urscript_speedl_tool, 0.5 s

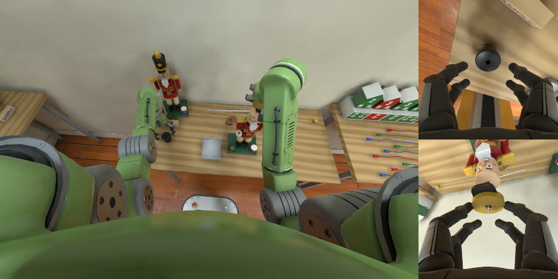R 201 460 392, 17 82 54, -95 0 30, 53, tips 18 -34 147, 18 35 147, -18 20 145, -18 -21 145. L -257 801 416, 9 97 -22, 93 0 37, 73, tips 18 44 147, 18 -45 147, -18 -44 147, -18 44 146. Base. Camera 885, 0 90 43, 100 0 0

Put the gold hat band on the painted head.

speedl(in_tool([0.040, 0.001, 0.058, -0.05, 0.01, -0.06]), a=5) # right
rq_move(177) # right
set_thumb([0.000, 0.002, -0.001]) # right
set_index([0.000, -0.003, 0.000]) # right
set_middle([0.000, -0.004, -0.001]) # right
set_ring([0.000, 0.003, -0.001]) # right
speedl(in_tool([0.000, 0.000, 0.000, 0.00, 0.00, 0.00]), a=5) # left
rq_move(107) # left
set_thumb([0.000, 0.000, 0.000]) # left
set_index([0.000, 0.000, 0.000]) # left
set_middle([0.000, 0.000, 0.000]) # left
set_ring([0.000, 0.000, 0.000]) # left
set_base([0.000, 0.000, 0.000])
